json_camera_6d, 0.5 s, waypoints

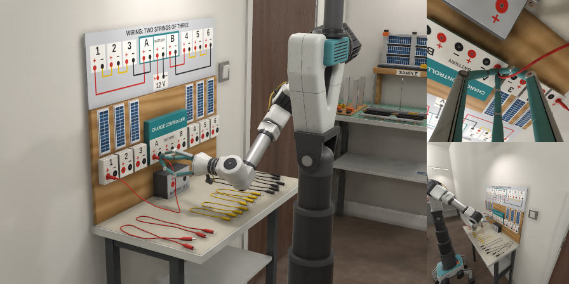R -181 60 2223, -86 -11 50, -51 23 -83, 1, tips 0 -6 199, 7 5 200, -6 3 199. Base. Camera 1631, 0 -96 -27
{"arm": {"position": [-0.181, 0.060, 2.223], "rotation": [0.023, 0.966, 0.258, -0.511, 0.233, -0.828], "gripper": 0.001, "thumb": [0.000, -0.006, 0.199], "index": [0.007, 0.005, 0.200], "middle": [-0.006, 0.003, 0.199]}, "base": [0.000, 0.000, 0.000]}

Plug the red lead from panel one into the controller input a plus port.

{"arm": {"position": [-0.162, 0.051, 2.210], "rotation": [0.157, 0.975, 0.155, -0.572, 0.217, -0.791], "gripper": 0.022, "thumb": [0.000, -0.018, 0.200], "index": [0.015, 0.009, 0.199], "middle": [-0.015, 0.008, 0.200]}, "base": [0.000, 0.000, 0.000]}
